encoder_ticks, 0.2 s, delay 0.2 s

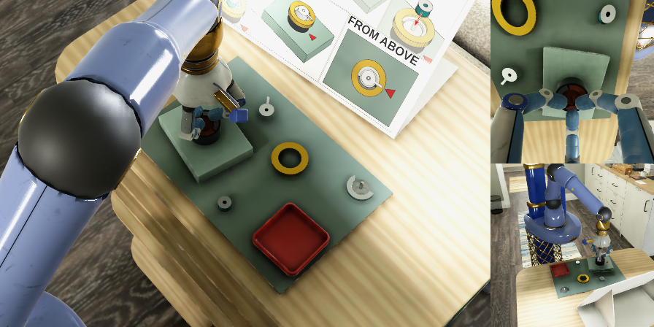R joints 29 39 36 93 -26 57 -110, 558 -30 65, 0 0 -100, -59 81 0, 13, tips 0 -16 132, 12 7 132, -12 7 132. Torso joints 485. Base. Camera 84 -344 933, 44 22 -87, 45 -89 0
2377,2496,2462,3105,1747,2694,798,13,0,-16,132,12,7,132,-12,7,132,485,0,0,2048

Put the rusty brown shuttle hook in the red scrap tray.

2373,2505,2457,3110,1740,2680,803,0,0,-10,132,6,4,132,-5,4,132,485,0,0,2048
